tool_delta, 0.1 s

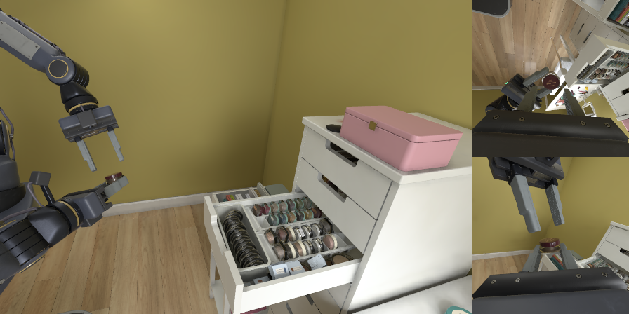R -266 352 526, 33 2 94, 86 -41 -29, 37. L -286 300 540, 45 79 -41, 84 -22 50, 52. Camera 1393, 3 45 89, 100 -7 0

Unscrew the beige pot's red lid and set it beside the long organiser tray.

R497499500501497494491 L505498502505512505500
